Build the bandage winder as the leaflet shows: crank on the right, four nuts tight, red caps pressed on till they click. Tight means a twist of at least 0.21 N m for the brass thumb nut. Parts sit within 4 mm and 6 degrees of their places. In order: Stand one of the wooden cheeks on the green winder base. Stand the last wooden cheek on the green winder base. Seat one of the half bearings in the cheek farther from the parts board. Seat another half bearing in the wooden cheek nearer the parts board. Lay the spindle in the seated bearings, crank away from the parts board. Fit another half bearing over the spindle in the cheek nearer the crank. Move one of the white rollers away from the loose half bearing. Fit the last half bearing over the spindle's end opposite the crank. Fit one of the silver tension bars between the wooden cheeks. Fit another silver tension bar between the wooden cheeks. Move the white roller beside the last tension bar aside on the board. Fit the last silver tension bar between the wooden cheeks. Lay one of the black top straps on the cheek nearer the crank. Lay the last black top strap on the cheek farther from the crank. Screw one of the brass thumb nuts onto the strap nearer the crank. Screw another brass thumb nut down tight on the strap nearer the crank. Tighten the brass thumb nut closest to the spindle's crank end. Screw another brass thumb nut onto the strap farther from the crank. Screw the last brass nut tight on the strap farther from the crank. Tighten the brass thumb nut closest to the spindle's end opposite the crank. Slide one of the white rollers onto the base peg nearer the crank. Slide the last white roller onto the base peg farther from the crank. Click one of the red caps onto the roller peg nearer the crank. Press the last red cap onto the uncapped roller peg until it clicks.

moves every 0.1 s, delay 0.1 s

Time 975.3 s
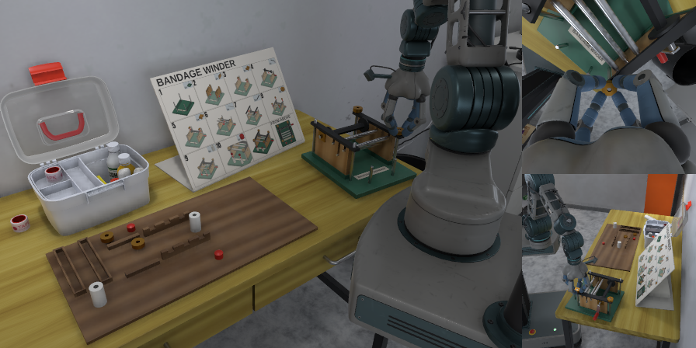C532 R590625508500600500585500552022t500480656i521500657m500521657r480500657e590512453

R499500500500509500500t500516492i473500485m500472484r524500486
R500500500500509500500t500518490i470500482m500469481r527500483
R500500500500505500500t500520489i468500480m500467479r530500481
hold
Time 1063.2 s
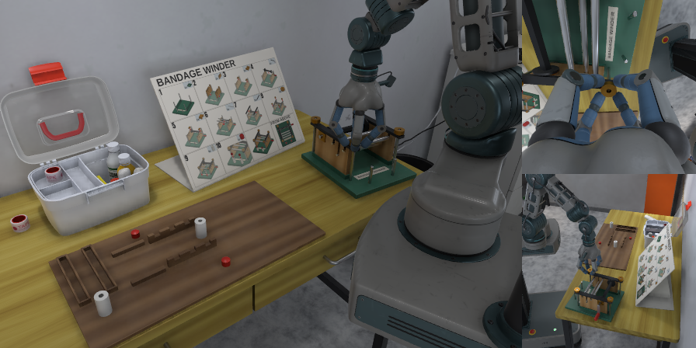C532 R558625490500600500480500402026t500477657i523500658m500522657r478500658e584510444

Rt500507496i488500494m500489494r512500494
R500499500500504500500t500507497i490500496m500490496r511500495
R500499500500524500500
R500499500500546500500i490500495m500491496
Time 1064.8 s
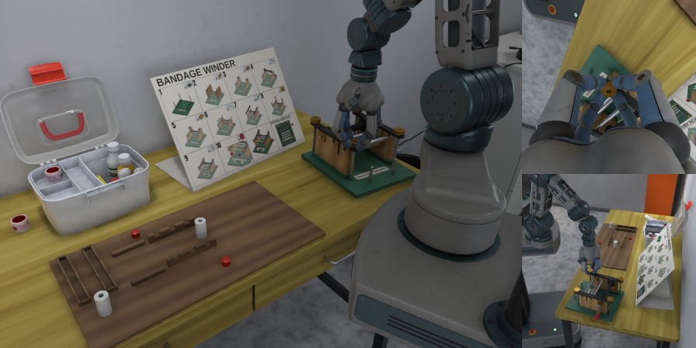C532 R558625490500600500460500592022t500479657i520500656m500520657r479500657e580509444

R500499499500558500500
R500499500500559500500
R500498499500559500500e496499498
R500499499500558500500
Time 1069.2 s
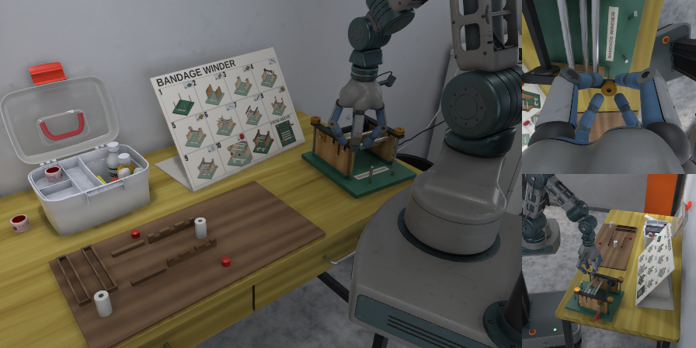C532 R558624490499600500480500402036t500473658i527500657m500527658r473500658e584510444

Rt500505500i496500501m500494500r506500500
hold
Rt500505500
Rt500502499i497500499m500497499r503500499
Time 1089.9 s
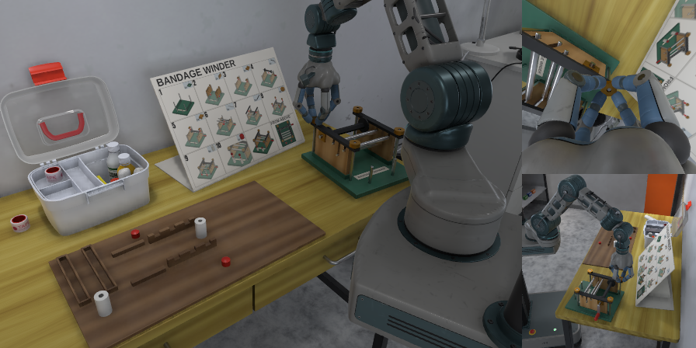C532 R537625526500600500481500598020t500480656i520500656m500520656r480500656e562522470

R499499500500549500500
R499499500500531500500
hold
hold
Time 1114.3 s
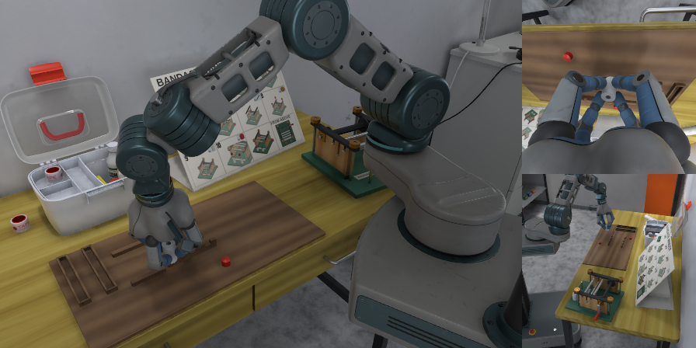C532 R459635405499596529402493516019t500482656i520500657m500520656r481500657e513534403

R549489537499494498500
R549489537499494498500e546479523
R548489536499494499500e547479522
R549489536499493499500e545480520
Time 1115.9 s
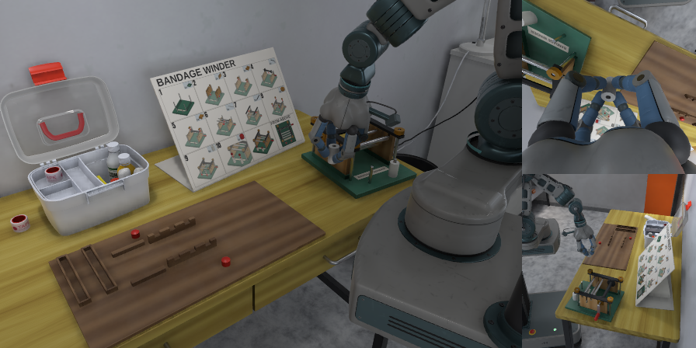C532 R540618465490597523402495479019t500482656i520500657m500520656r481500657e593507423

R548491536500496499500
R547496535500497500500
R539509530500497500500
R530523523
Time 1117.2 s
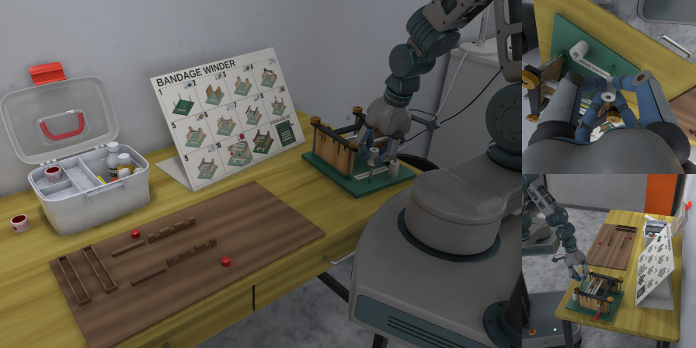C532 R570632486488597522404495471019t500482656i520500657m500520656r481500657e597511434

Rm501490495r510499496
Rm501490495
Ri489499495m501490495r510499496
Ri489499495m501490495
R500501500i489499495m501490495
R501502500499500501500i489499495m501490495
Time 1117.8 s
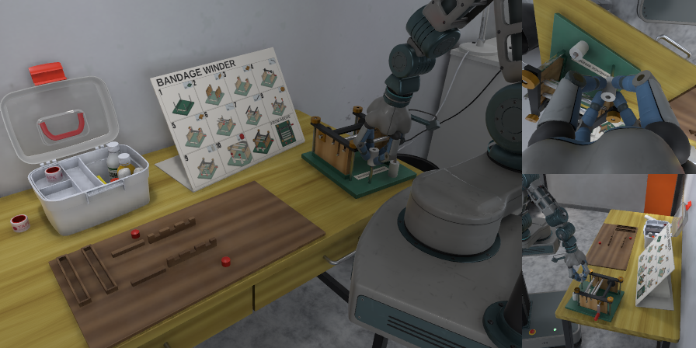C532 R570632486488597522404495471019t500482656i520500657m500520656r480500657e597511434

R501503499498500501500i489499495m501490495
R500503499i489499495m501490495
Ri489499495m501490495r510499495
Ri489499495m501490495r510499495
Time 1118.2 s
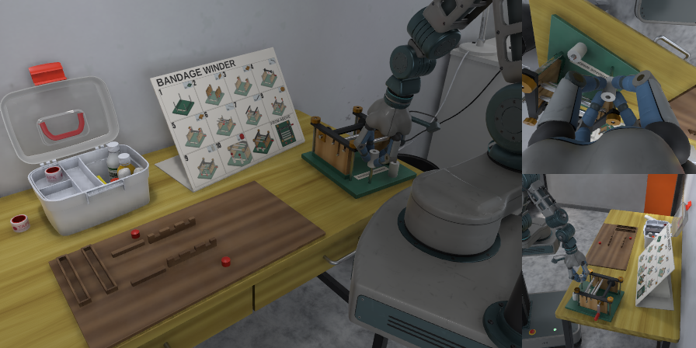C532 R570633486488597520404494471019t500482656i520500657m500520656r480500657e597512435

Ri489499495m501490495
Ri489499495m501490496r510499496
Ri489499495m501490496r509499496
Ri489499495m502490496r509499496
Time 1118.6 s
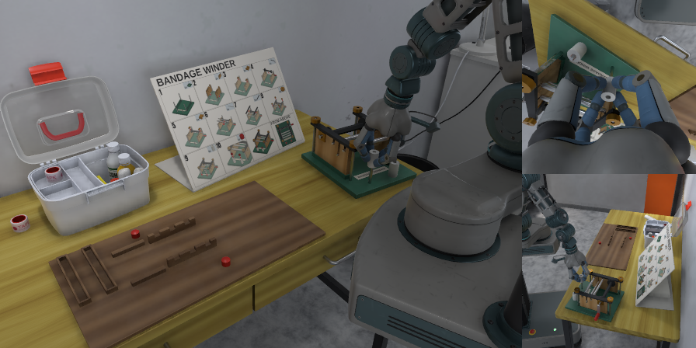C532 R570633486488597520404494471019t500482656i520500657m500520656r480500657e597512435

Rt500505497i489499495m502490495r510499496
Ri489499495m502490495r510499496
Ri489499495m502490495r510499496
R500501500500499501500i489499495m502490495r510499496
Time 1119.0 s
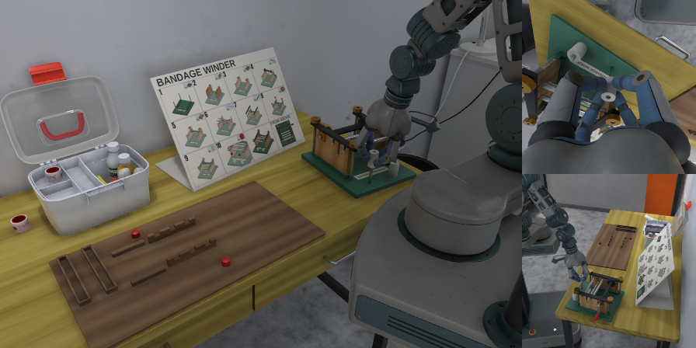C532 R570633486488597520404494471019t500482656i520500657m500520656r480500657e597512435

R500502501t500505498i489499495m502490495r510499496
R501503501499500501500i489499495m502490495r510499496
R500503500i489499495m502490495r510499495
R500502500500500500500i489499495m502490495r510499495
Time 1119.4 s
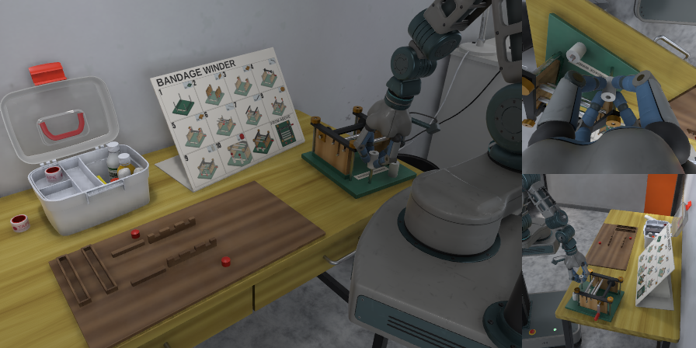C532 R570634486486597519405492471019t500482656i520500657m500520656r480500657e598512436

Ri489499495m502490495r510499495
Ri489499495m502490496r509499496
Ri489499495m502490496r509499496
R500501500i489499495m502490495r509499496
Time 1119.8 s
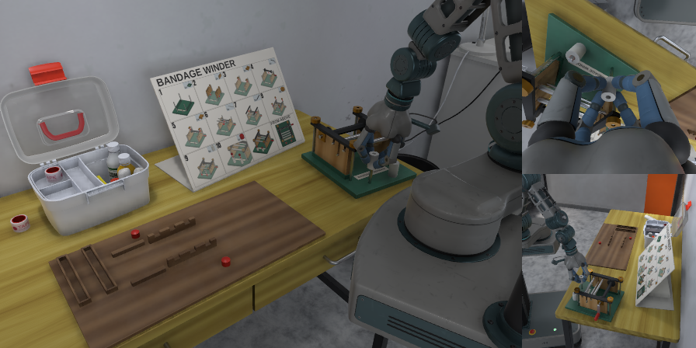C532 R570635486486597519405492471019t500482656i520500657m500520656r481500657e597513436

R500507500i489499495m502490495r509499496
R500515500i489499495m502490495r509499496e497509508
R500521500i489499495m502490495r509499496e494512513
R500523499i489499495m502490495r509499496
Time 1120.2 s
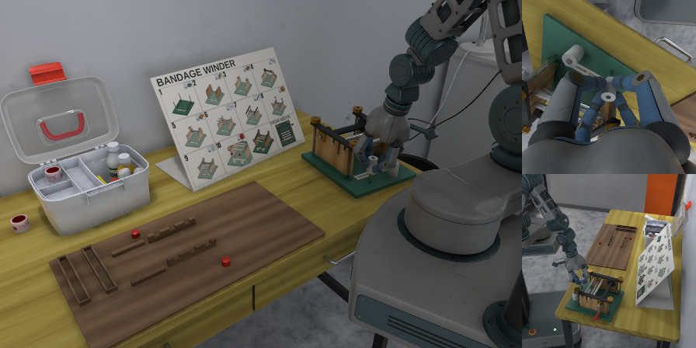C532 R570639486486597519405492471019t500482656i520500657m500520656r481500657e597514438

R500519500i489499495m502490495r509499496
R500512500i489499495m502490495r509499496
R500505499i488499495m502490495r509499496
R500502499i488499495m502490495r509499496
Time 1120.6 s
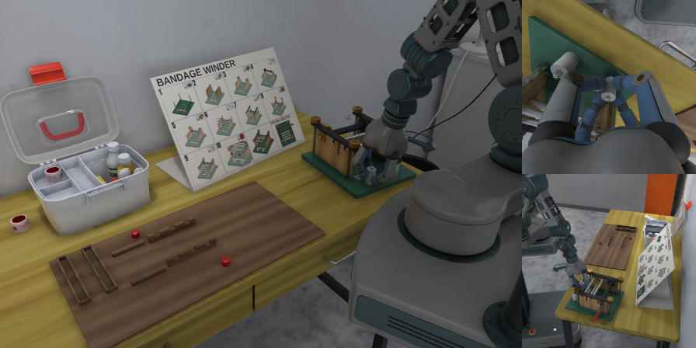C532 R570646486486597519405492471019t500482656i520500657m500520656r481500657e594518444

Ri488499495m502490496r509499496
R500500500i489499494m502490495r509499496
Rt500504498i490499495m502491496r508499496
Rt500502499i496500498m501496498r503500498
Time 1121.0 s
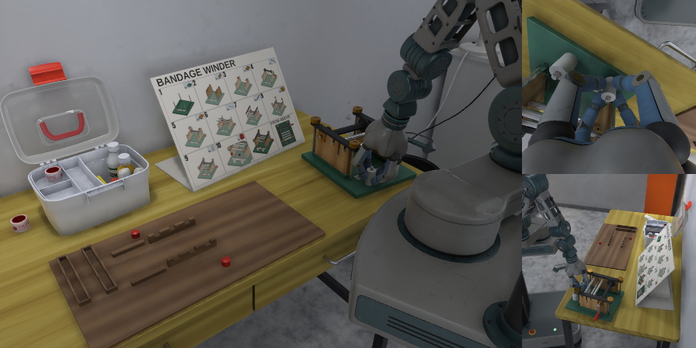C532 R570646486486597519405492471019t500482656i520500657m500520656r480500657e594519444

Rt500499500i501500500m500501500r499500500
Rt500497500i503500500m500503500r497500500
hold
hold
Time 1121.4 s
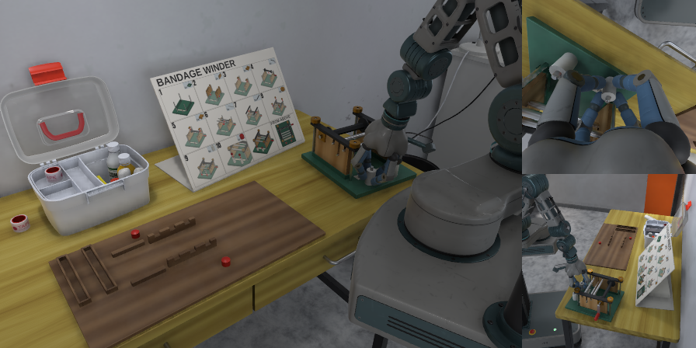C532 R570646486486597519405492471023t500480656i521500657m500522657r479500657e593519444

Rt500499500i502500500r498500500
Rt500498501m500501501
Rt500497501i502500500
Rm500501501r499500500
Rm500501500
R500499500
R500492500
R500481500
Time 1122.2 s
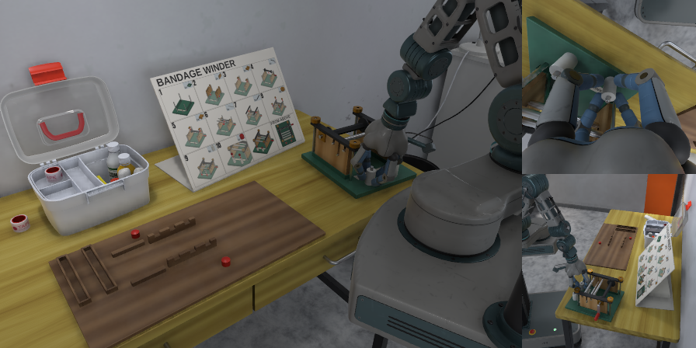C532 R570646486486597519405492471030t500476657i525500657m500524657r476500657e594519444

R500467500499502500500
R500454500498503500500
R497446498498504500500
R492443494497505499500
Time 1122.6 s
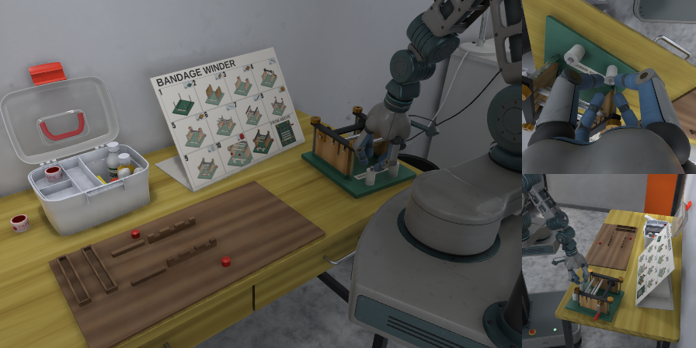C532 R570633486487597519404492473030t500475657i525500657m500525657r476500657e598512435

R478458482496507499500
R463479471496507499500
R455498464496507499500
R453509461496508499500
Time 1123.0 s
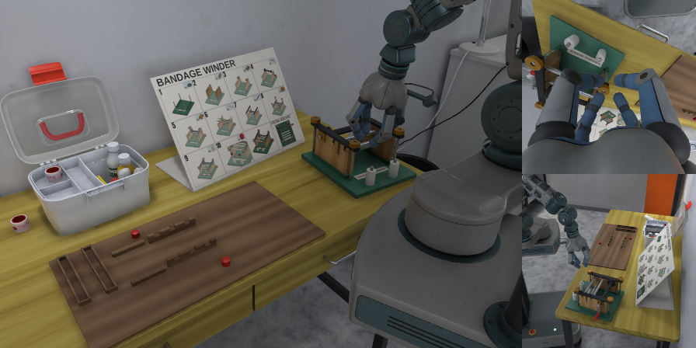C532 R561615479489598516402492482030t500475657i525500657m500525657r475500657e601507422

R453514461496508499500
R453515461495508499500e469505509
R453515461495509499500
R454515460496509499500
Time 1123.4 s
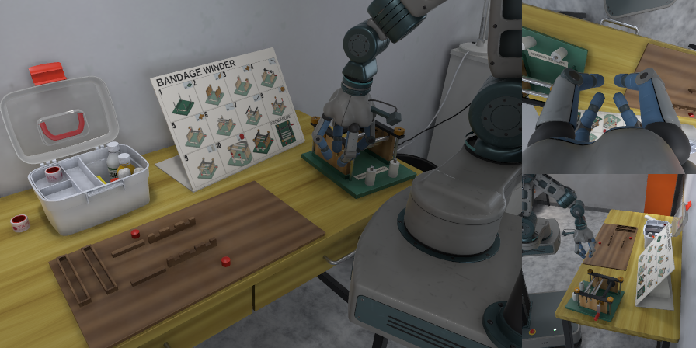C532 R541620463493599511400493495030t500475657i525500657m500525657r475500657e591508426

R452515462496508499500
R453515461496509499500
R454515461497509500500
R453515461497508500500
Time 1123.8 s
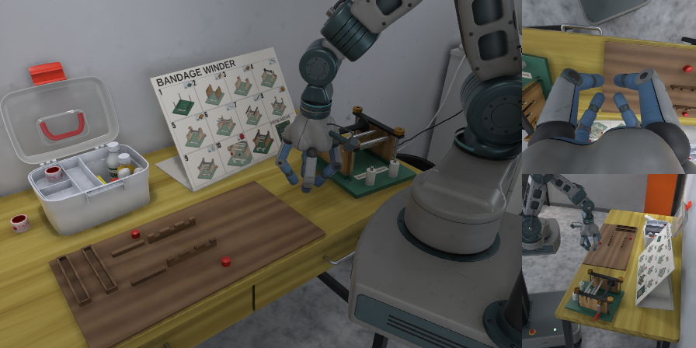C532 R521627446496600507400496509030t500475657i525500657m500525657r475500657e573511428

R453515461497507499500e457517494
R454515461497507499500e459520491
R455514462497507500500
R456514464497506500500
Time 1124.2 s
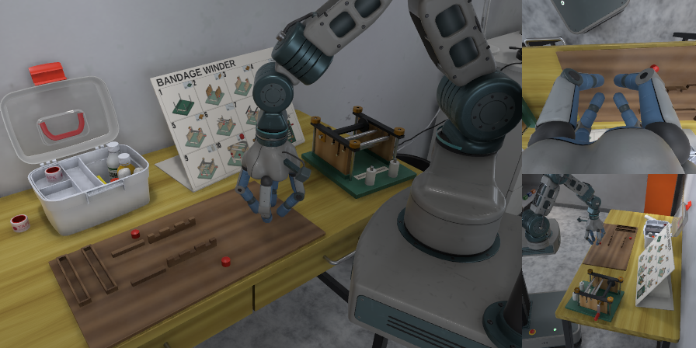C532 R501634429499600503402498521030t500475657i525500657m500525657r475500657e553519426

R461514469498504500500
R468513474498503500500
R480513483
R491514493
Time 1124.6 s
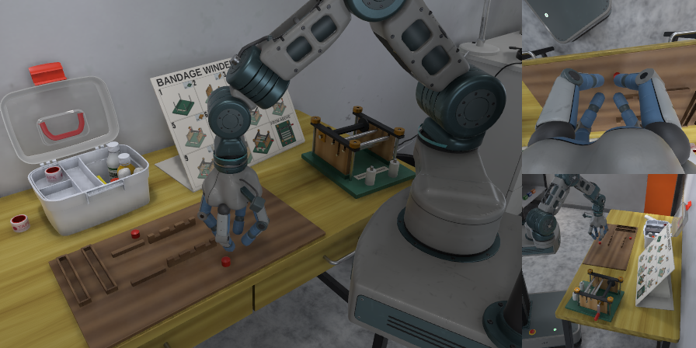C532 R484640415500600500404500527030t500475657i525500657m500525657r475500657e537526422

R498510499
hold
hold
hold
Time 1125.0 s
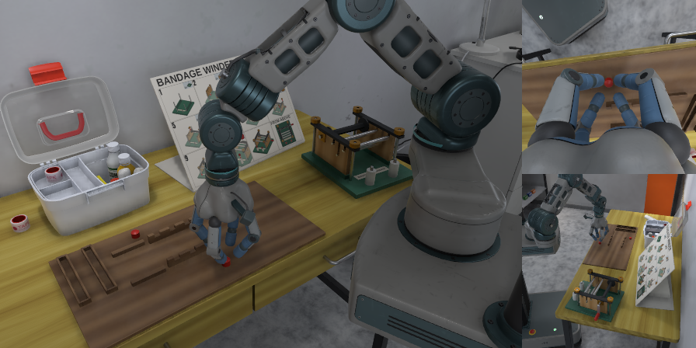C532 R482644413500600500404500528030t500475657i525500657m500525657r475500657e533529421

R499506501
R499512502
R499514502
R499512501
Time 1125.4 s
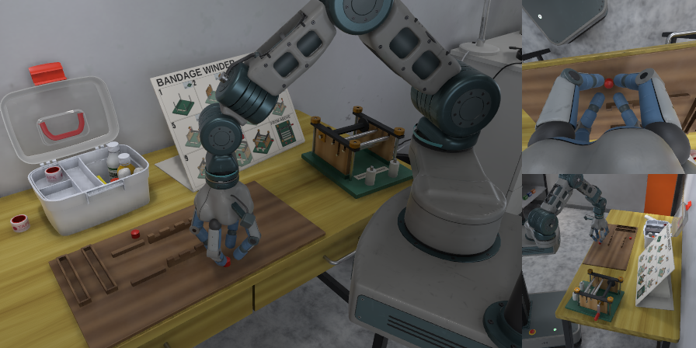C532 R481646413500600500404500528030t500475657i525500657m500525657r475500657e532530421

R500511501
R500510500
hold
R500502500
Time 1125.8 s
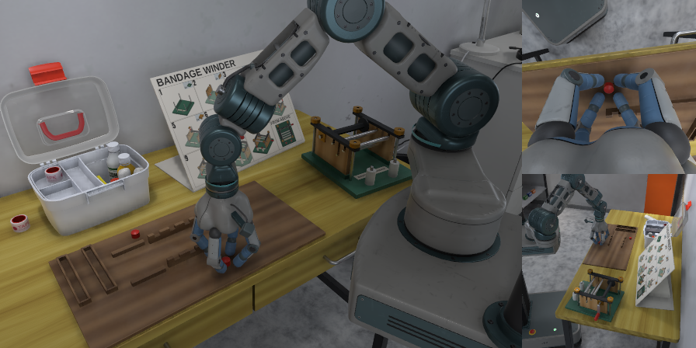C532 R481651414500600500404500528030t500475657i525500657m500525657r475500657e530533421

hold
Rt500503499i495500498m500495498r505500498
Rt500506497i490500496m500490496r509500496
Rt500507498i489500496m500489496r511500496
Rt500505498i492500497m500492497r508500497
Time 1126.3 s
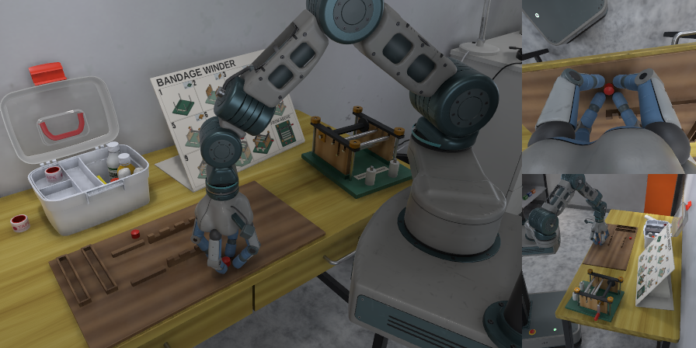C532 R481652414500600500404500528023t500478656i521500655m500521655r479500655e529533421

Ri495500498
Rt500503499i495500498m500496498r505500498
hold
hold
